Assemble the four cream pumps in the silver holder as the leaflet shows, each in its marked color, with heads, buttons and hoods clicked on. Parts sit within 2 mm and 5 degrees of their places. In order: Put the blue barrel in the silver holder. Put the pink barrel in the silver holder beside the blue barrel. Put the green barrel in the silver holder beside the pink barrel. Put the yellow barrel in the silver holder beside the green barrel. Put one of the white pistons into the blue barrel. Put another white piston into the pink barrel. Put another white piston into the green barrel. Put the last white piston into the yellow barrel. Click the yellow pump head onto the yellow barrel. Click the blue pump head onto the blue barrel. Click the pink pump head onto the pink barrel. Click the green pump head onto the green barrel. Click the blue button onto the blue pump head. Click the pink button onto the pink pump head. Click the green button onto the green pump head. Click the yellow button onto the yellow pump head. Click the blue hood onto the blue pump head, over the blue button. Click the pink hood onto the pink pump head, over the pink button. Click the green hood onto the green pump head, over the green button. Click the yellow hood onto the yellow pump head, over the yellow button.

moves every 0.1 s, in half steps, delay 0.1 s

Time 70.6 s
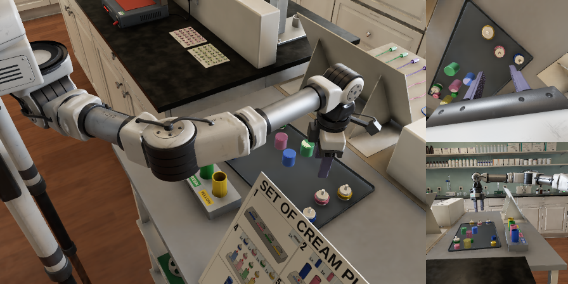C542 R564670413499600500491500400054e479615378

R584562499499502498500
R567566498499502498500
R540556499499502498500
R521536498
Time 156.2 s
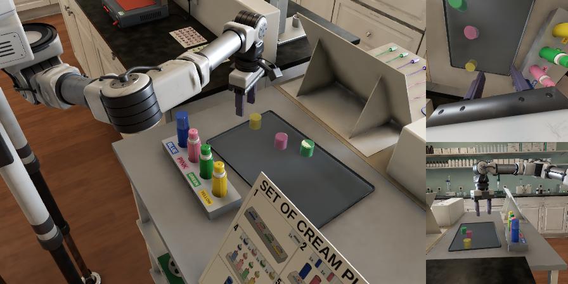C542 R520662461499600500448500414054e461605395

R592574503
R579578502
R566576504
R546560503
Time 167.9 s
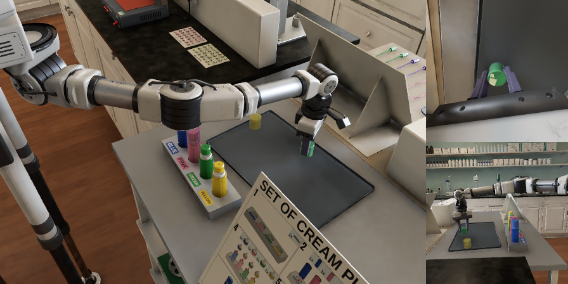C542 R559693453500600500448500414035e476625419

R500504500500500500490
R500504500500500500490
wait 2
R491490497
R478472493
R462442487
R449420482
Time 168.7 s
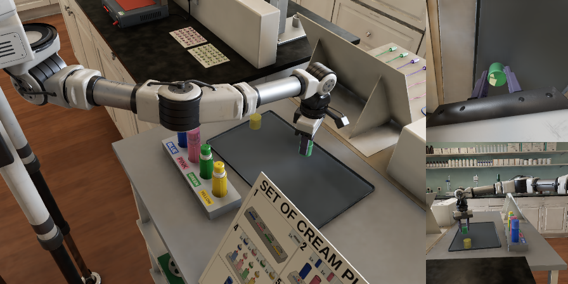C542 R557689453500600500448500414035e474621413

R435414476
R430416475
R426418473
R426420473
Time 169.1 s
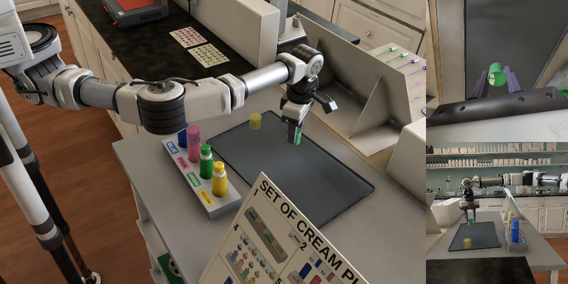C542 R542671447501600500448500414035e465611399

R420426472
R416434470
R407454467
R400472464
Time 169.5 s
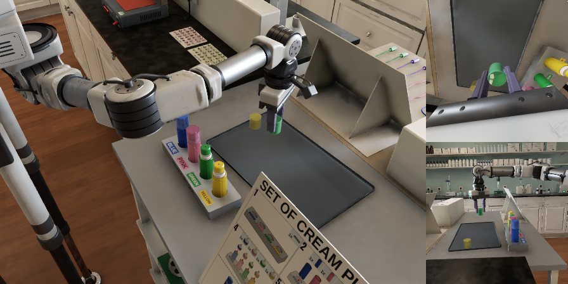C542 R528659442501600500448500414035e453603386

R396488465
R396494465
R394500466
R397500466
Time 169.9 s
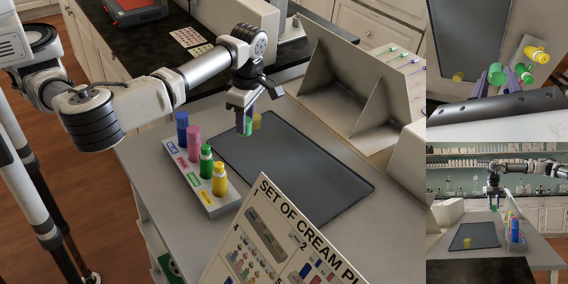C542 R507656435501600500448500414035e437600374

R411502469
R426502473
R449508482
R469512490
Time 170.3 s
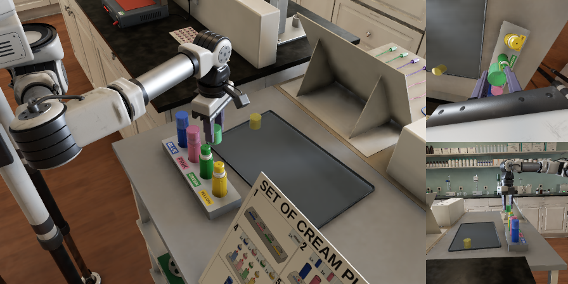C542 R490657429501600500448500414035e423601367

R488510496
hold
R500500500
hold
hold
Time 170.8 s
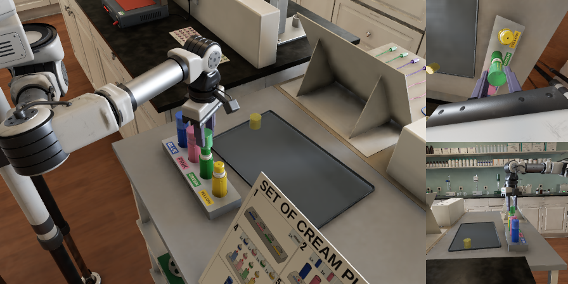C542 R488658428500600500448500414035e422601366

R502514499
R502528499
R500534500
R501530502
R501526502
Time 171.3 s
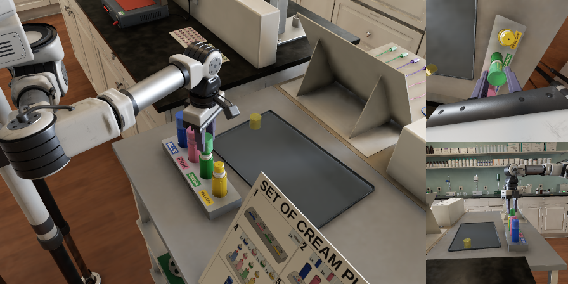C542 R488664428500600500448500414035e422604366

R500522500
R500518500
R500514500
R500514500
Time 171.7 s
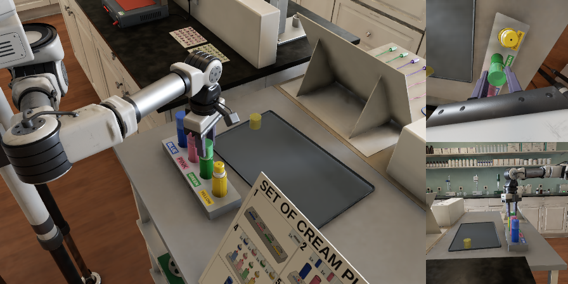C542 R488667428500600500448500414035e423606366

R500520500
R500516500
R500520500
R500524500
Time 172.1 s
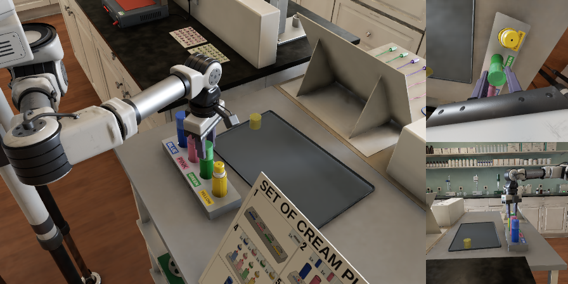C542 R488669428500600500448500414035e423606366

R500526500
hold
hold
R500520500
R500514500
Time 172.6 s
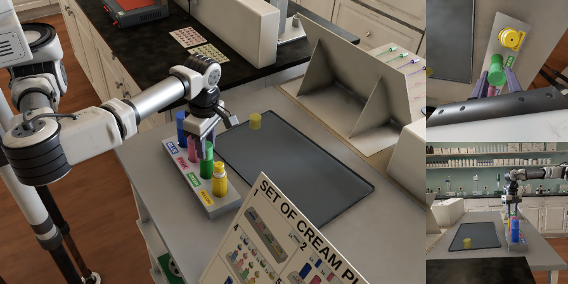C542 R488669428501600500448500414035e423606366

R500508500
R500502500
hold
R500502500
hold
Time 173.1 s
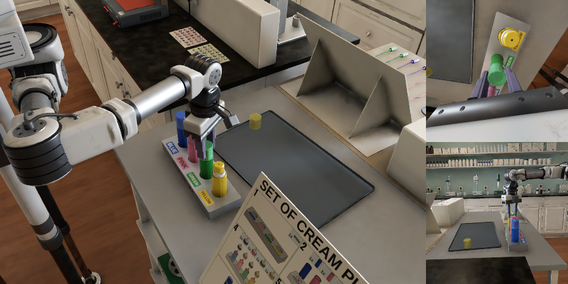C542 R488669428500600500448500414035e423606366

hold
R500502500500500500514
hold
hold
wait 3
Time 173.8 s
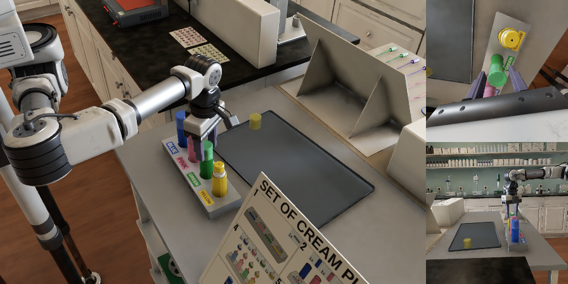C542 R488669428500600500448500414049e423606366

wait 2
R500484500
R500466500
R503450505
R508446512500500500505
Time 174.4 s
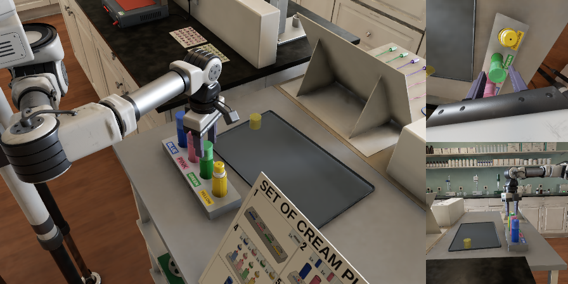C542 R488663429500600500448500414049e422604366

R519462528
R532484546
R546498568
R555500584
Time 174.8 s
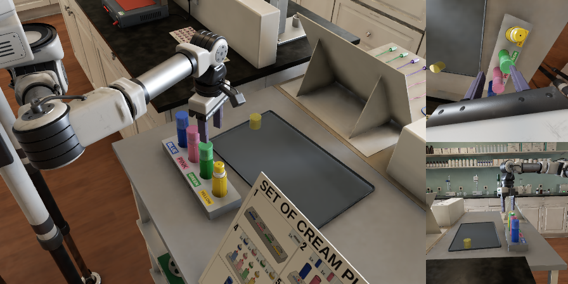C542 R494658437500600500448500414054e432601371

R560500592
R563502595
R563508595
R562518594
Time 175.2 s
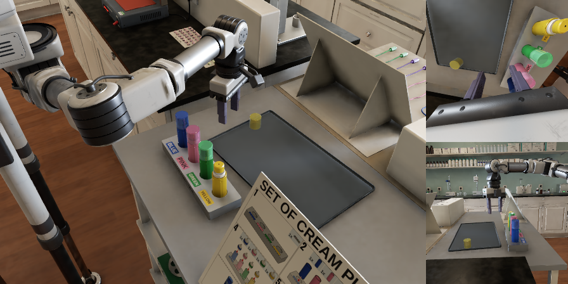C542 R506659456500600500448500414054e451600385

R559536590
R556552585
R551566579
R547572572
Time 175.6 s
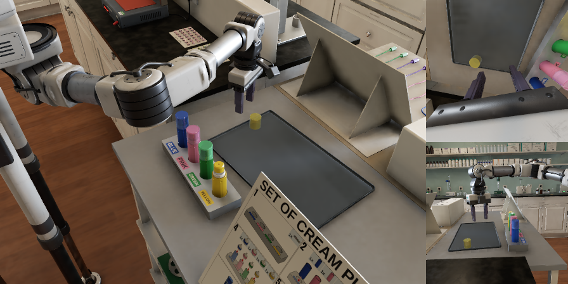C542 R517668474500600500448500414054e465605400

R541578564
R536574553
R524558535
R511538517
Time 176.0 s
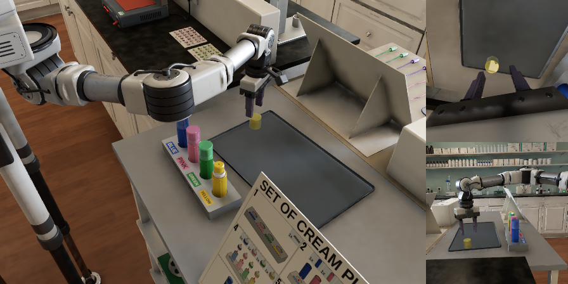C542 R524682485500600500448500414054e473613411

R503518505
hold
hold
hold
hold
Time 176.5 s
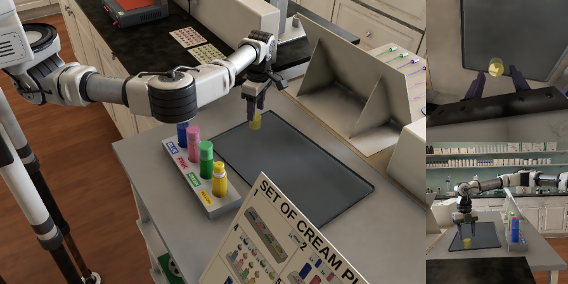C542 R525684485500600500448500414054e473614412

R501518502
R502534503
R502542503
R501534502500500500471
R500526500
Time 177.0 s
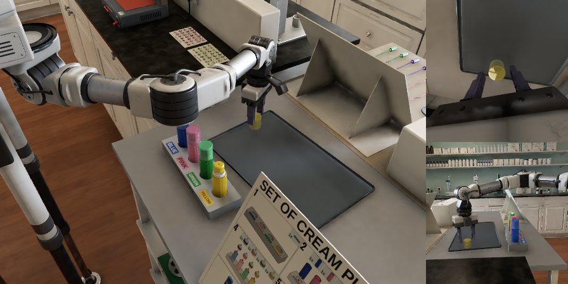C542 R525690486500600500448500414054e474618412

R500516500
hold
R500502500
R500500500500500500490
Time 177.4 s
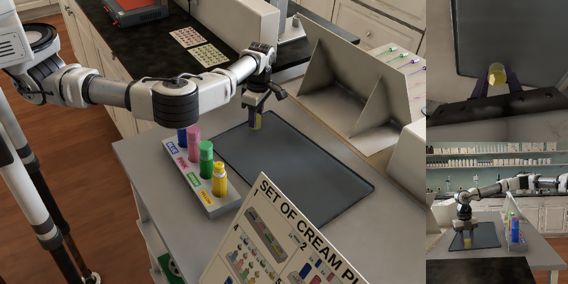C542 R525693486500600500448500414035e474619413

R500500500500500500490
R500500500500500500490
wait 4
R496486491
R491468480
R486440461
R480420446
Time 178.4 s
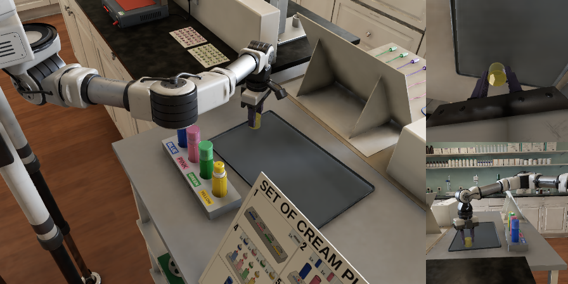C542 R524689483500600500448500414035e472615409

R475414435
R471416430
R471420425
R470420424
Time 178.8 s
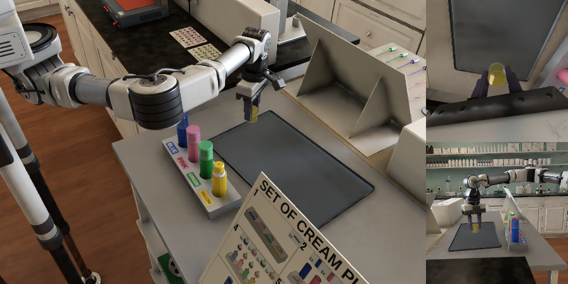C542 R519672470501600500448501414035e463606396

R467426420
R466436414
R463458407
R460478399
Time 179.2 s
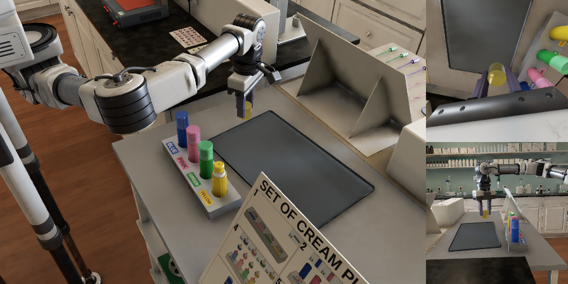C542 R512658454501600500448500414035e450599384

R459492397
R458498396
R458500396
R459500397
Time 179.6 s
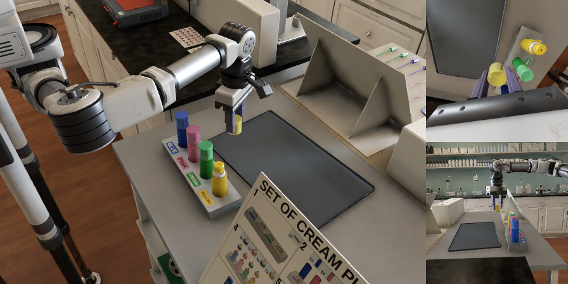C542 R504656433500600500448500414035e433600372

R463502411
R469504427
R479510449
R487514467
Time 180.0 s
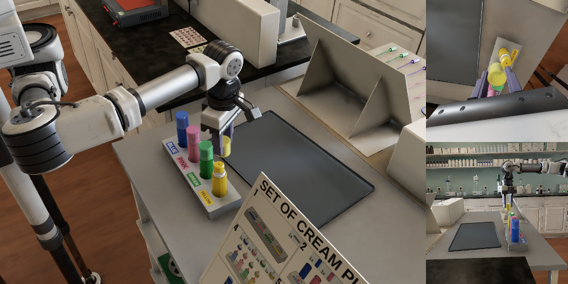C542 R497657415500600500448500414035e420602366

R495512486
hold
R500500500
hold
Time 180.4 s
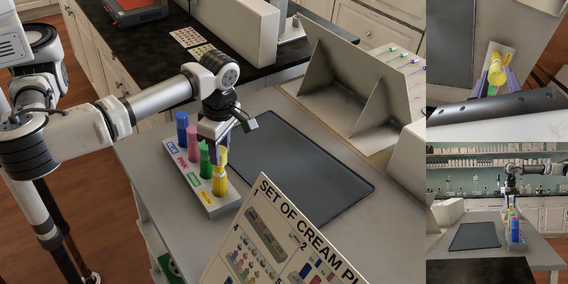C542 R496659413500600500448500414035e419603365

hold
R498514501
R499528503
R499534503
R500530500
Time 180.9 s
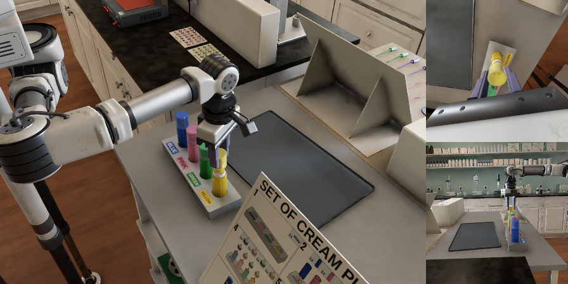C542 R496663413500600500448500414035e419605365

R500526500
R500522500
R500518500
R500516500
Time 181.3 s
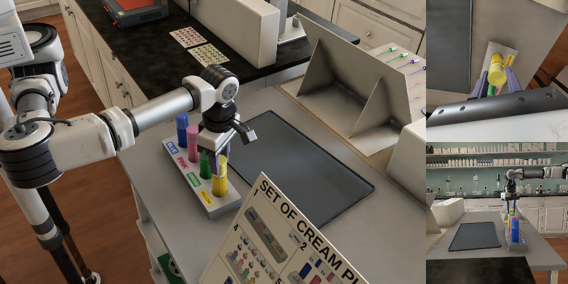C542 R496667413500600499448500414035e420607364

R500514500
R500514500
R500516500
R500520500
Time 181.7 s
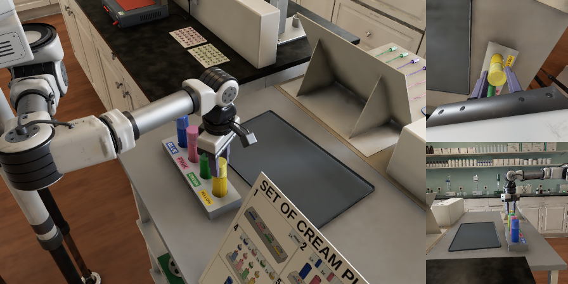C542 R496669413500600500448500414035e420608364

R500524500
R500526500
hold
R500524500501500502500
R500518500
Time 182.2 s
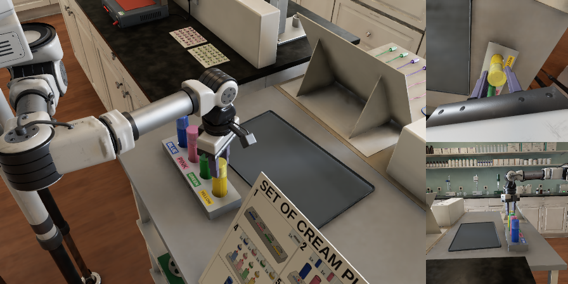C542 R496669413501600499448500414035e420608364

R500512500
R500506500
R500502500
R500500500
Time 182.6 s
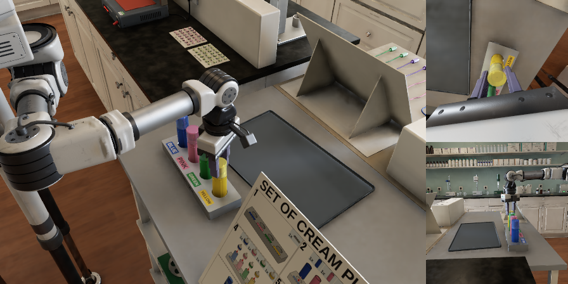C542 R496669413500600500448500414035e420608364

hold
hold
R500500500500500500514
hold
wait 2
